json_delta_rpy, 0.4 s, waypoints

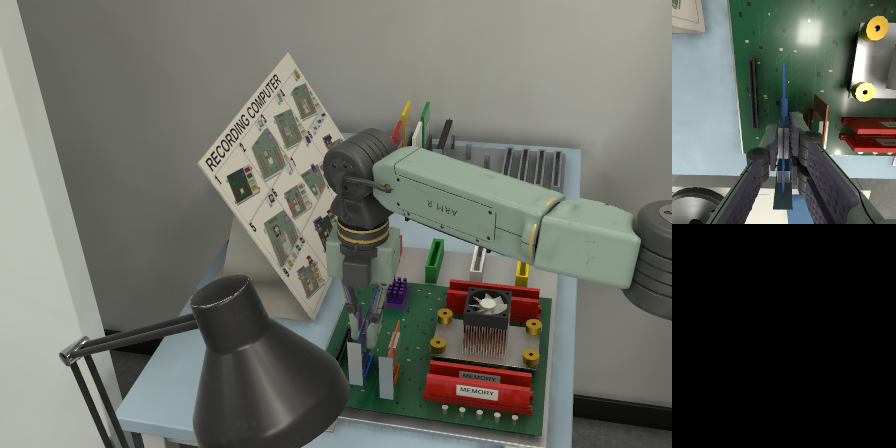R 725 200 98, 2 1 -100, -100 0 -2, 9. Base. Camera 509 1024 809, 24 -81 -54, -97 -25 -5

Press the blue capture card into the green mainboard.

{"arm": {"position": {"x": -0.2, "y": 0.0, "z": -5.4}, "grip": 0.00}, "base": {"forward": 0.1, "left": -0.1, "turn_left": 0.0}}
